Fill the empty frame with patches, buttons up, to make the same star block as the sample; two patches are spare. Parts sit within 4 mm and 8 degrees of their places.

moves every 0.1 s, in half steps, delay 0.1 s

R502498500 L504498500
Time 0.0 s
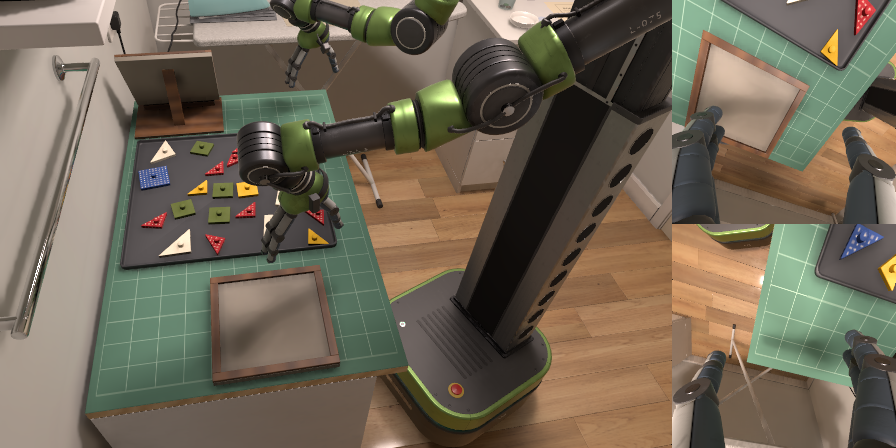C546 R490689571500600500415500447126t500425646i512574647m488574647e550625518 L491678408500600500585500553126t500575645i512426647m488426647e558593405

R500496500500498500500 L504500498500498502500
R498492502500494500500 L502502494500494506500
R490486504498488500500 L507508486497486516500
R482476507498482500500 L517512477497476526500
R475470511498476502500 L532516470496470534500
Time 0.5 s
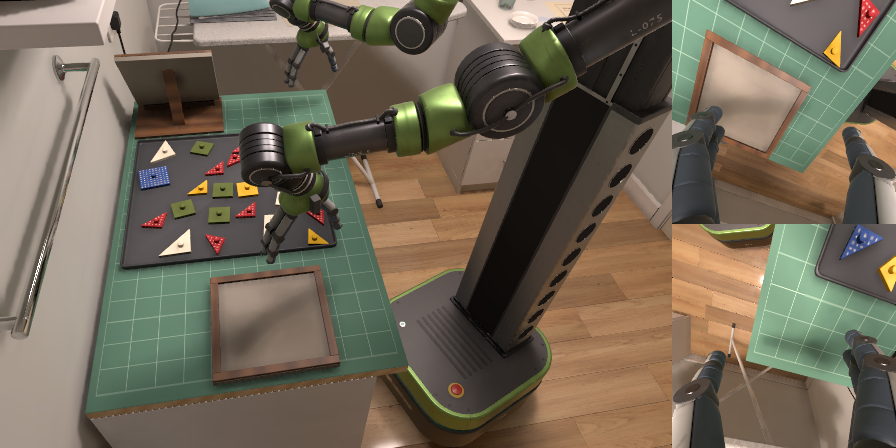C546 R489688571500600499417500444126t500425646i512574647m488574647e549625518 L491678407496600499582504557126t500575645i512426647m488426647e564600404

R469462513496472502500 L560508469496470536500
R465458512496468502500 L588500470496474538500
R459454514496464502500 L611494473496478536500
R451448518496458502500 L637488477494484532500
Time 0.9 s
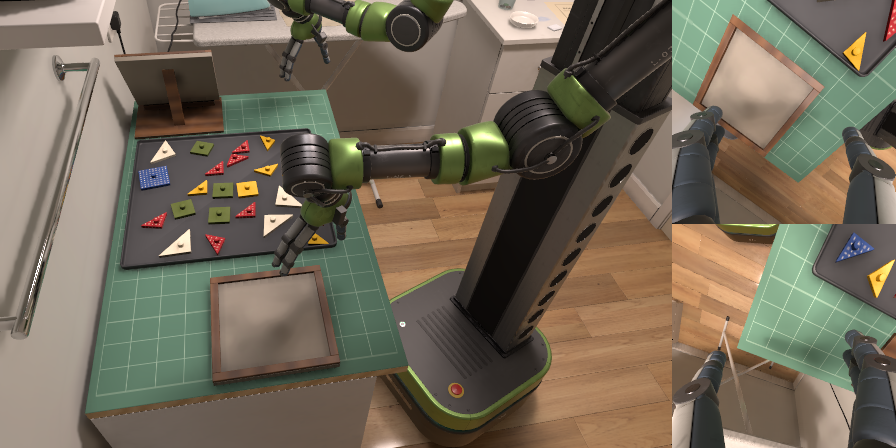C546 R484682573500600497427498432126t500425646i512574647m488574647e546624520 L499680402477597495570520568126t500575645i512426647m488426647e590619405

R445440519496454502500 L659486478491488528500
R439434521496450504500 L675486481489494519500
R437428521498446504500 L683486481487498513500
R437426521498446504500 L683488481486500507500
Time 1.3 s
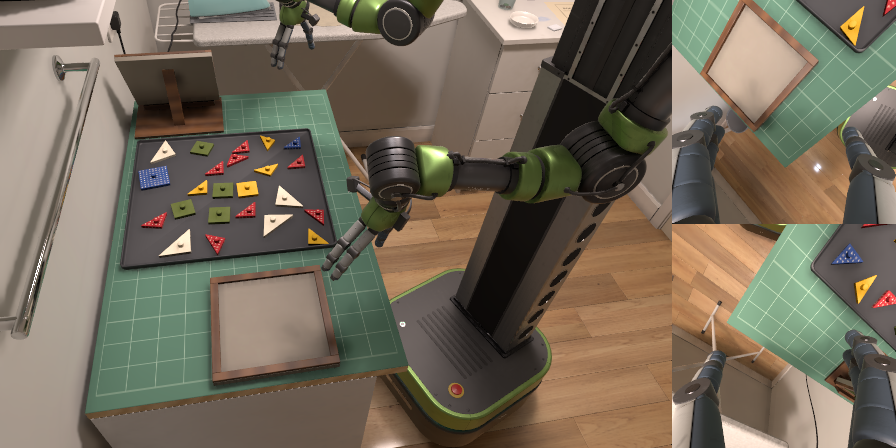C546 R475673576500600495446496416126t500425646i512574647m488574647e540621523 L523678398464593489562533571126t500575645i512426647m488426647e621629409

R437426521500446504500 L683492481484500503500
R437426521500446504500 L683494479482498497500
R439426519502444504500 L681496479480498493500
R439426519502444504500 L681496479481496489500
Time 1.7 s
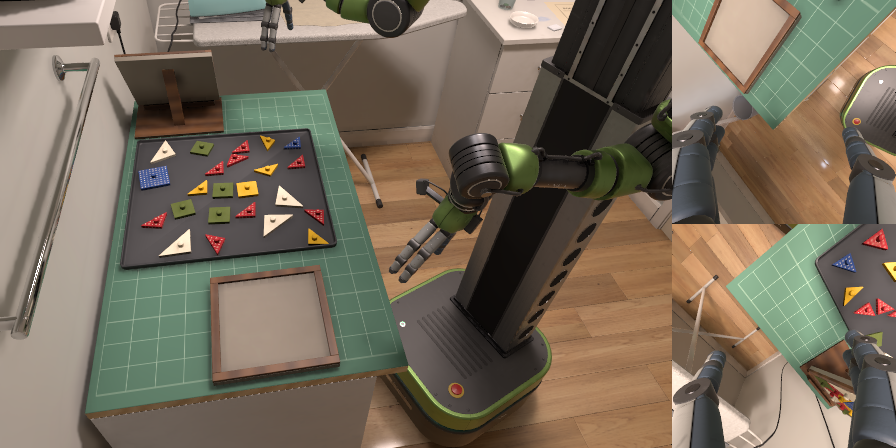C546 R464662580500600494474494404126t500425646i512574647m488574647e534618526 L552676395462591481561540568126t500575645i512426647m488426647e649628415

R439426519504442504500 L679496481481496485500
R441426517504444502500 L675496483481494483500
R441428517506444502500 L669496484481492481500
R447436513506448502500 L653494486481492481500
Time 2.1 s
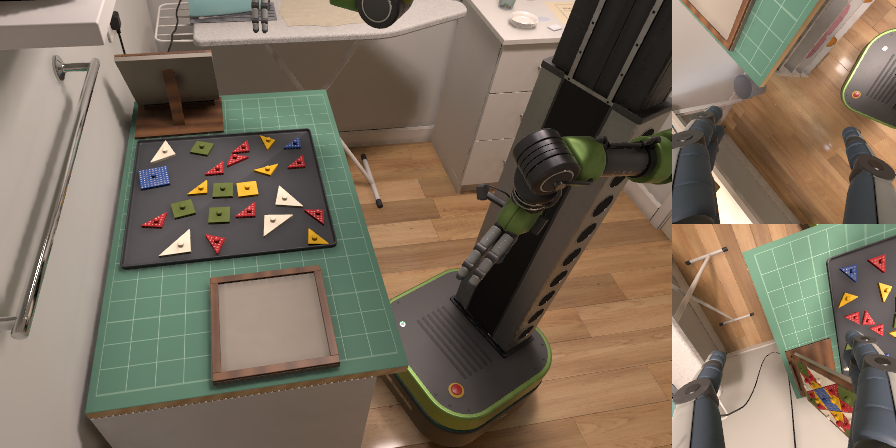C546 R454650583500600495505495400126t500425646i512574647m488574647e528614528 L580676392469591471563542566126t500575645i512426647m488426647e671620424

R453446510508454502500 L635494489483492481500
R466456508506462502500 L607494491487494483500
R474466505506472502500 L582496494491494488500
R484476503504482502500 L554498495494496492500
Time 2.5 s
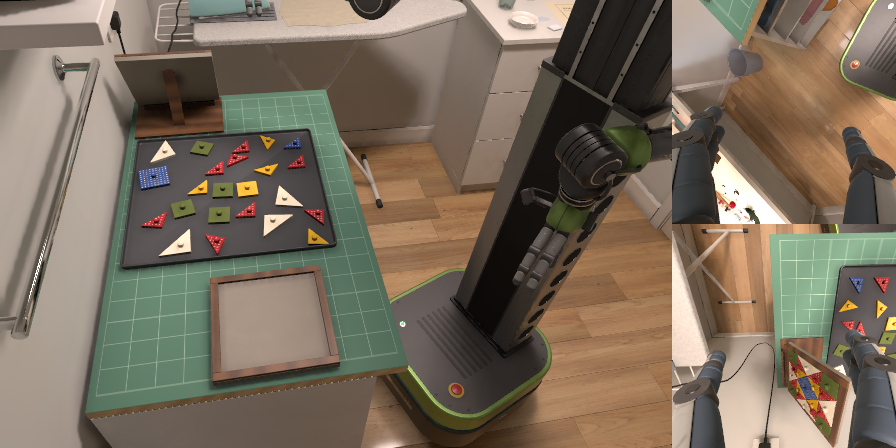C546 R447642585501600499530499405126t500425646i512574647m488574647e525611530 L600675390479590462564542564126t500575645i512426647m488426647e683612430

R490486500502490500500 L534498498496498496500
R496492500500494500500
hold
R502498498 L504500498
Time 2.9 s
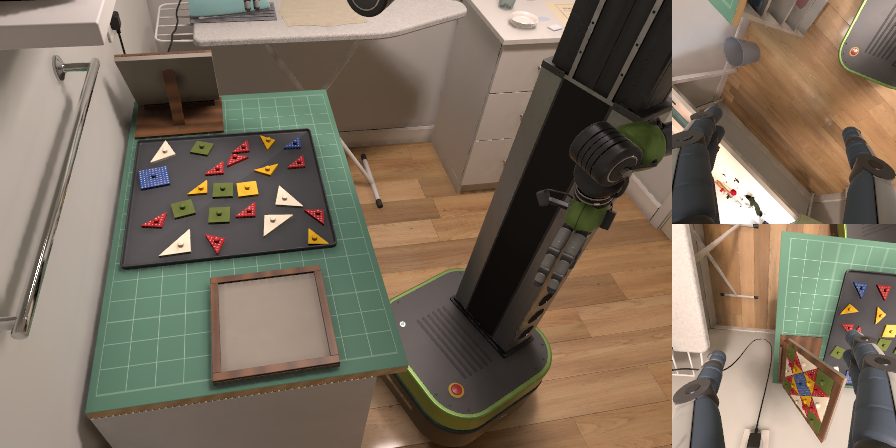C546 R445640585500600500536500407126t500425646i512574647m488574647e524611530 L606675390482590460564542564126t500575645i512426647m488426647e685610431

hold
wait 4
R504496498 L504500498
R506496498
hold
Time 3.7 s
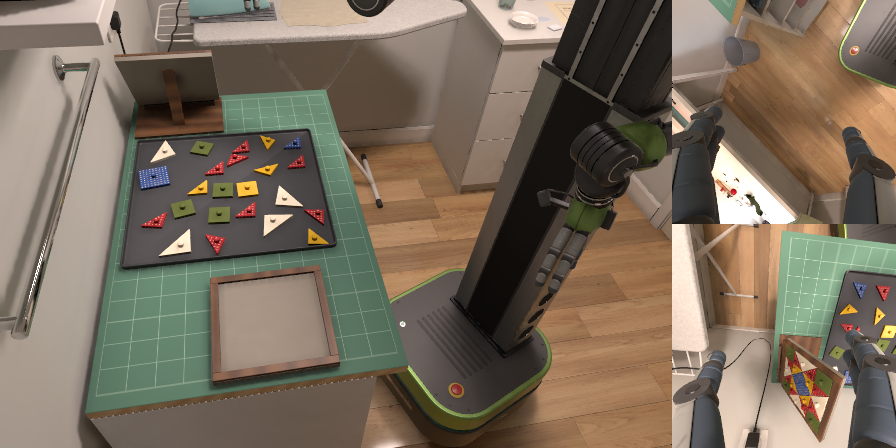C546 R445640585500600500536500407126t500425646i512574647m488574647e524611530 L606675390482590460564542564126t500575645i512426647m488426647e685610432

hold
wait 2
R502498490t500508500i500492500m500492500
R505500476t500512500i500488500m500488500
R511502446500498500500t500511500i500489500m500489500
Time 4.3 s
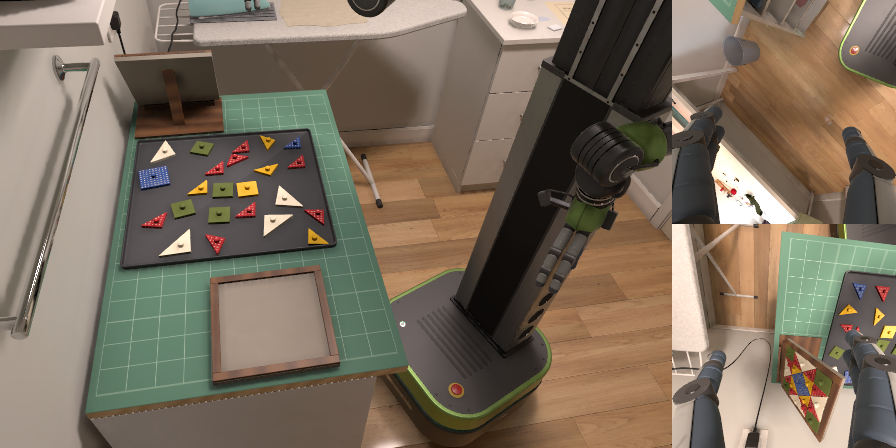C546 R445640584500600500536500407123t500429646i512569647m488569647e524611530 L606675390482590460564542564126t500575645i512426647m488426647e685610432

R514504417502496500500t500510499i500490499m500490499
R520508381502492498500t500511500i500489500m500489500
R523512351504488496500t500511500i500489500m500489500
R526514331504484494500t500512500i500488500m500488500
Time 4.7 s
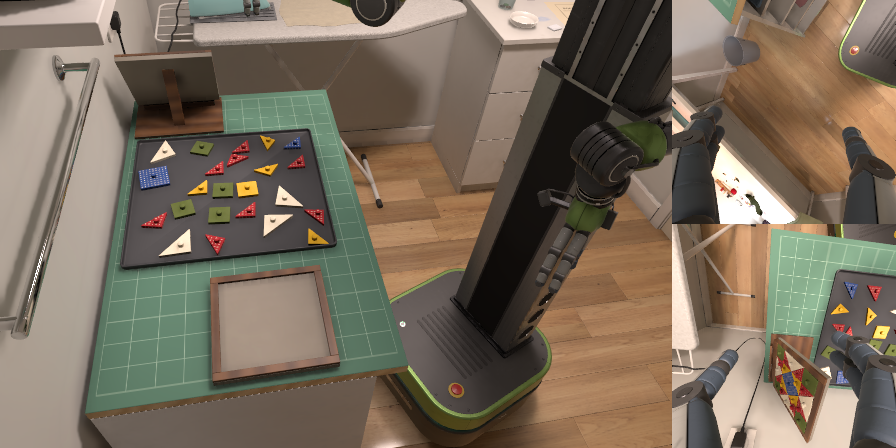C546 R447641571501600501538501408095t500443646i512555647m488555647e529616522 L606675390482590460564542564126t500575645i512426647m488426647e685610432

R527512323504480494500t500511500i500489500m500489500
R527512321502476496500t500511500i500489500m500489500
R529512321500474498500t500512500i500488500m500488500
R531512325498474500500t500512500i500488500m500488500
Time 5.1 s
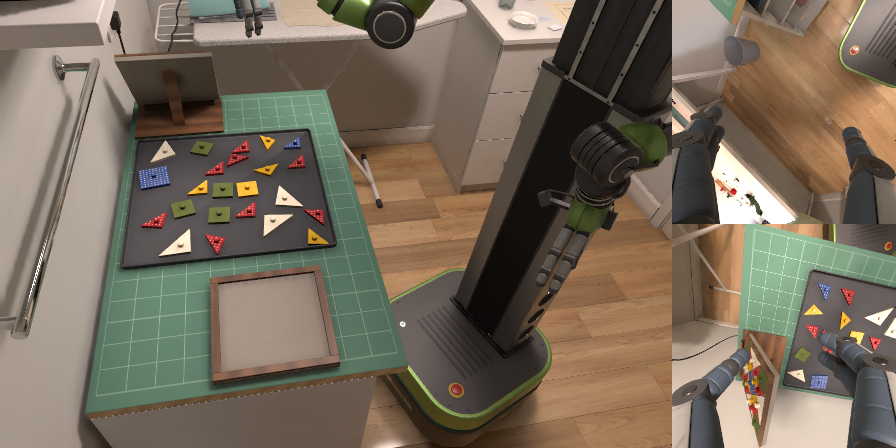C546 R451643543503600504548502413069t500456646i512542647m488542647e537622510 L606675389482590460564541564126t500575645i512426647m488426647e685610432

R530512331498474500500t500512500i500488500m500488500
R529510349496476502500t500512500i500488500m500488500
R527508367494478502500t500512500i500488500m500488500
R521506395494482504500t500513500i500487500m500487500
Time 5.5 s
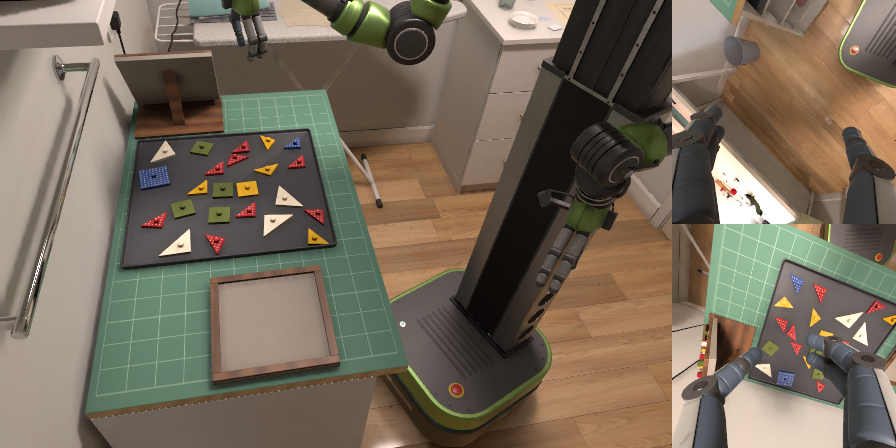C546 R455645517501600504560502420041t500471646i512528647m488528647e544625503 L606675389482590460564542564126t500575645i512426647m488426647e685610432

R516504421494486502500t500513500i500487500m500487500
R511502448t500504499i500497499m500497499
R507502470496494502500t500513495i500490496m500490496
Rt500503499i500498499m500498499
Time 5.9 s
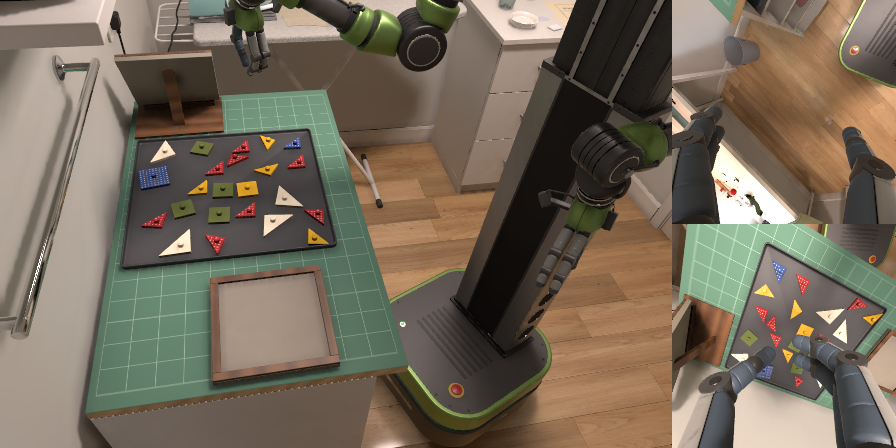C546 R457646504500600501566501425017t500483645i512517647m488517647e547625501 L606675389482590460564542564126t500575645i512426647m488426647e685610432

Rt500511497i500491498m500491498
Rt500515493i500487496m500487496
Rt500498502i500500502m500500502
R502498500t500499501i500500501m500500501
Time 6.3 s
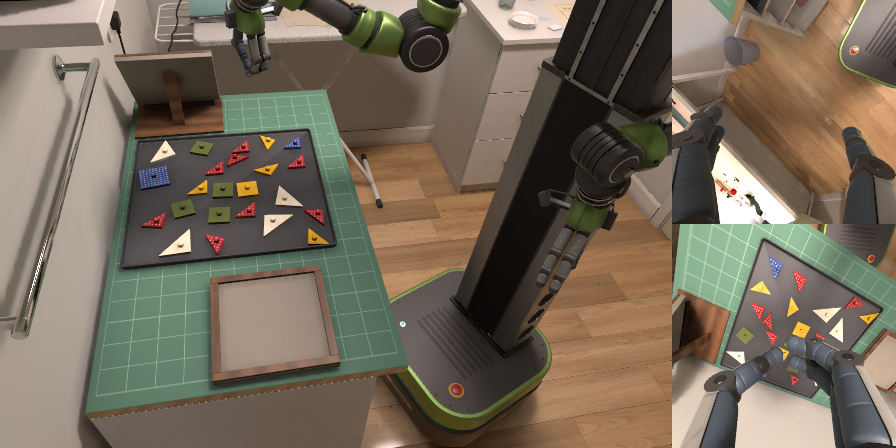C546 R458646503500600500567500425000t500496640i512507643m488507643e548626501 L606675389482590460564542564126t500575645i512426647m488426647e685610432

Rt500490505i500506503m500506503
B502499505
Rt500495502i500503501m500503501 B508496519
B516492536
